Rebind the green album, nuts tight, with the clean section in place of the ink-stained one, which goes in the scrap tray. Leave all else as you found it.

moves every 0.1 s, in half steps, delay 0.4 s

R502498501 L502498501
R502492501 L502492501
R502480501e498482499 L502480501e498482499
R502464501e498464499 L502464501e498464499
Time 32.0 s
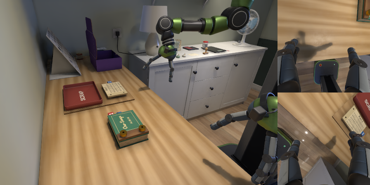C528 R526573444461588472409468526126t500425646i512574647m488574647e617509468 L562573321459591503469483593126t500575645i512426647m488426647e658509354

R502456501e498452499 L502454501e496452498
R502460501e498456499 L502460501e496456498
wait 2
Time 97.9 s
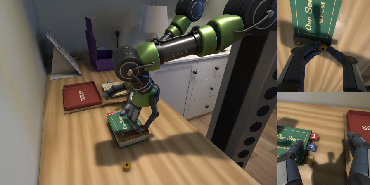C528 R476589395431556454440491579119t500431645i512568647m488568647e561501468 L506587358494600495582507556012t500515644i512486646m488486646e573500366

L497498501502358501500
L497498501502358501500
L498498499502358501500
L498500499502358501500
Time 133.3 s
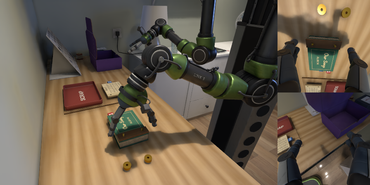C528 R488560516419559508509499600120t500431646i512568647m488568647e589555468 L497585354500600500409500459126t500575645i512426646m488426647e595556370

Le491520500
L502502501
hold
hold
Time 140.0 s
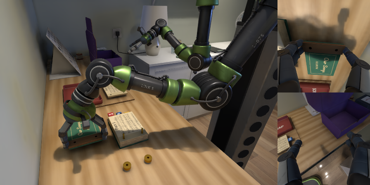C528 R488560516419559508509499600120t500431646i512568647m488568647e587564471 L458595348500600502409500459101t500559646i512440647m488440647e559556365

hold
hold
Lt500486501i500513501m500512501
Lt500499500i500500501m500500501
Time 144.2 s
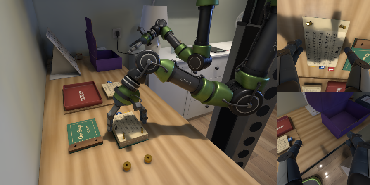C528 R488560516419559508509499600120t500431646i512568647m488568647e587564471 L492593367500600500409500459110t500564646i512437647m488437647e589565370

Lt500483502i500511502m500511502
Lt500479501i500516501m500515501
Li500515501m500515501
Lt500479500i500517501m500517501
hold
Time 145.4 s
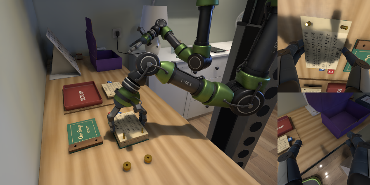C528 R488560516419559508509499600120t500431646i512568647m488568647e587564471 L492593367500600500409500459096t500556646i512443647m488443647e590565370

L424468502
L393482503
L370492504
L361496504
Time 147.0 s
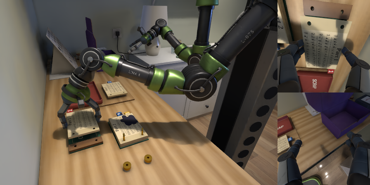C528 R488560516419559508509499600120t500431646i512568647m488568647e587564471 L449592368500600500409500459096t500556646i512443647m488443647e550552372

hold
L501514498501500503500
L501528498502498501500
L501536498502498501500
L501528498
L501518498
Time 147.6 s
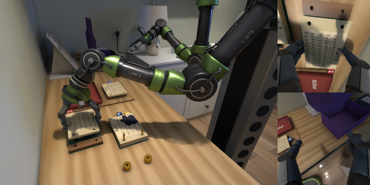C528 R488560516419559508509499600120t500431646i512568647m488568647e587564471 L450592368500600500409500459096t500556646i512443647m488443647e551552372

hold
hold
hold
hold
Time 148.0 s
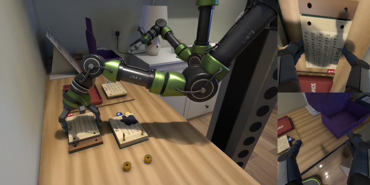C528 R488560516419559508509499600120t500431646i512568647m488568647e587564471 L449597368500600501409500458096t500556646i512443647m488443647e551552372

L501498498
hold
hold
hold
hold
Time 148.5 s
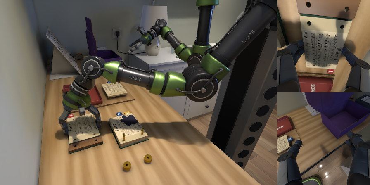C528 R488560516419559508509499600120t500431646i512568647m488568647e587564471 L449598368500600501409500458096t500556646i512443647m488442647e551552372

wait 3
L503500499500500500500t500486501i500512501m500512501
L503502499t500496500i500504500m500503500
Lt500501500i500499500m500499500
L503502499501500503500t500502500i500498500m500498500
Lt500503500i500497500m500497500
Lt500505500i500496500m500496500
Lt500516500i500486500m500486500
Lt500516500
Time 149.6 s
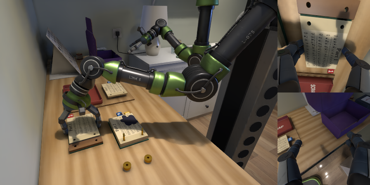C528 R488560516419559508509499600120t500431646i512568647m488568647e587564471 L449598368500600501409500458098t500557645i512442647m488441647e551552372

hold
Lt500504500
hold
hold
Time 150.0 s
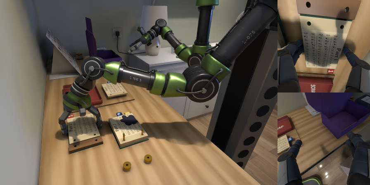C528 R488560516419559508509499600120t500431646i512568647m488568647e587564471 L449598368499600501409500458111t500564646i512435647m488435647e552553372

L502490501
L502464501
L506438501
L527420499
L554422499498500499500
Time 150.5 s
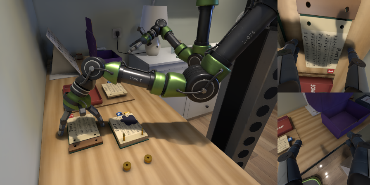C528 R488560516419559508509499600120t500431646i512568647m488568647e587564471 L449598368499600501409500458126t500576646i512426647m488426647e552553372

L588446497
L614472496
L632490495499502497500
L639498496
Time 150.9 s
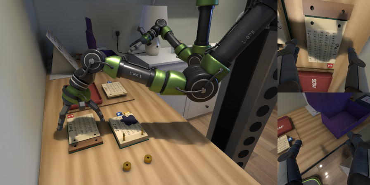C528 R488560516419559508509499600120t500431646i512568647m488568647e587564471 L450591368499600501409499458126t500576646i512426647m488426647e551553372

L637508495
L628518496
L603532497
L573538499
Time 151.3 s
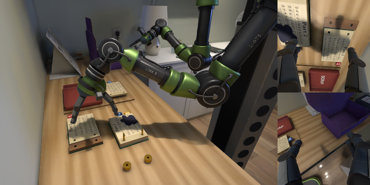C528 R488560516419559508509499600120t500431646i512568647m488568647e587564471 L466584367499600500409499458126t500576646i512426647m488426647e564558371

L540530499
hold
hold
L503502499
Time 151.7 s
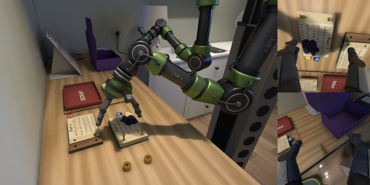C528 R488560516419559508509499600120t500431646i512568647m488568647e587564471 L487586367499600500409499458126t500576646i512426647m488426647e583564371

hold
hold
hold
L504522500t500495500i500505500m500505500
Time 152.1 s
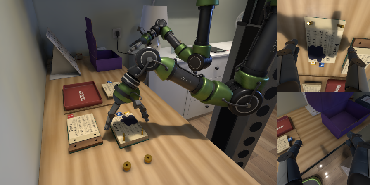C528 R488560515419559508509499600120t500431646i512568647m488568647e587564471 L492590367500600500409500458126t500575646i512426647m488426647e588564370

L504542500t500488500i500512500m500512500
L506542501
Lt500490499i500511499m500510499
L502508501t500490499i500511499m500510499
Lt500490500i500511500m500511500
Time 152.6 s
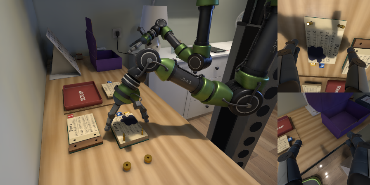C528 R488560516419559508509499600120t500431646i512568647m488568647e587564471 L492592367500600500409500458126t500573646i512429647m488429647e589564370

Lt500493500i500505500m500505500
Lt500496501
Lt500488501i500510501m500508501
Lt500480501i500517501m500515501
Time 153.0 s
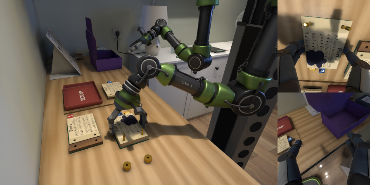C528 R488560516419559508509499600120t500431646i512568647m488568647e587564471 L492596367500600500409500458099t500560646i512443646m488443647e591565370

Lt500477501i500519501m500517501
Lt500477500i500520500m500518500
hold
L503496499
L503482499
L503464499
L500448500
L500442500
L496438505
L487442514
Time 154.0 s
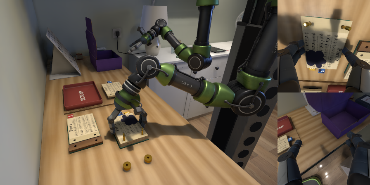C528 R488560516419559508509499600120t500431646i512568647m488568647e587564471 L492596367500600500409500458096t500557645i512444646m488444646e591565370

L460458539
L429476566
L407490587
L395496597
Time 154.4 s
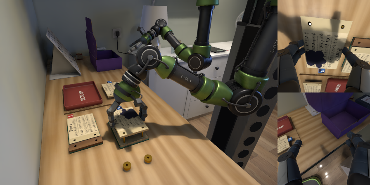C528 R488560516419559508509499600120t500431646i512568647m488568647e587564471 L492587367500600500409500458096t500557645i512444646m488444646e588564370

L392496600
L392496600
L394496600501502503500
L394496600
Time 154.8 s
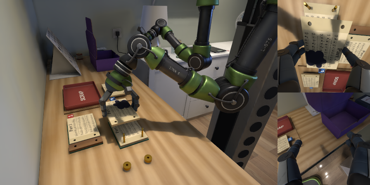C528 R488560515419559508509499600120t500431646i512568647m488568647e587564471 L483582375500600500409500458096t500557645i512444646m488444646e576562373

L394498600
L392498600
L393498598
L395498597
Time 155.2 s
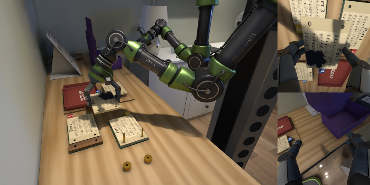C528 R488560516419559508509499600120t500431646i512568647m488568647e587564471 L464582392500600500409500459096t500557645i512444646m488444646e559556380

L407504587
L422512572
L450524545
L476530524
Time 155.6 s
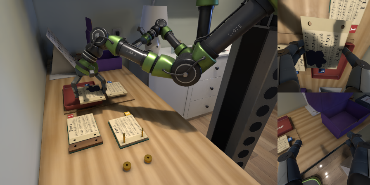C528 R488560516419559508509499600120t500431646i512568647m488568647e587564471 L446582408500600500409500459096t500557645i512444646m488444646e543545389

L493526506
hold
L504504497500502500500
hold
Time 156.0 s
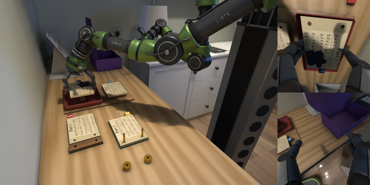C528 R488560516419559508509499600120t500431646i512568647m488568647e587564471 L432584421500600500409500459096t500557645i512444646m488444646e529529397

hold
hold
hold
L501496498
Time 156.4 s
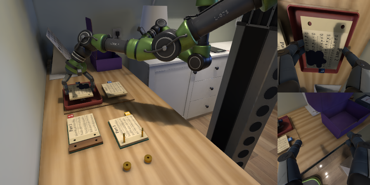C528 R488560516419559508509499600120t500431646i512568647m488568647e587564471 L431587422500600500409500459096t500557645i512444646m488444646e528527398

L503500499
L506516501502498501500
L513536501
L513542501
L509536500502500501500
L504522500
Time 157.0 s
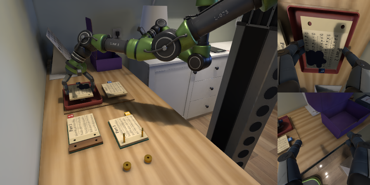C528 R488560516419559508509499600120t500431646i512568647m488568647e587564471 L431588422500600500408500460096t500557645i512444646m488444646e528527398

hold
hold
hold
hold
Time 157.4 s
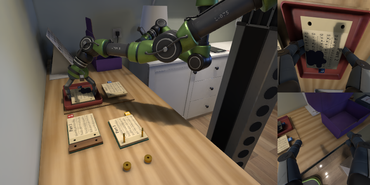C528 R488560516419559508509499600120t500431646i512568647m488568647e587564471 L433594422500600501409500459096t500557645i512444646m488444646e529528398

Lt500489501i500510501m500509501
Lt500499500i500500501m500500501
Lt500501500i500498500m500498500
Lt500503500i500497500m500497500
Lt500504500i500497500m500497500
Lt500504500i500496500m500496500
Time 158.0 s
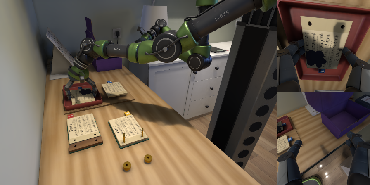C528 R488560516419559508509499600120t500431646i512568647m488568647e587564471 L433595423500600501409500459097t500558645i512444646m488444646e529528398

Li500497500m500497500
hold
hold
L503496499
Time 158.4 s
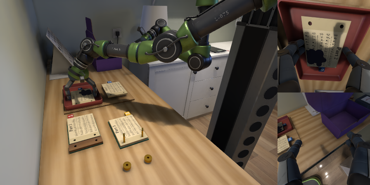C528 R488560516419559508509499600120t500431646i512568647m488568647e587564471 L433595423500600501409500459105t500562645i512440646m488440647e529528398

L504480500
L510452502
L532440513
L567448531
L600470546
L619486558
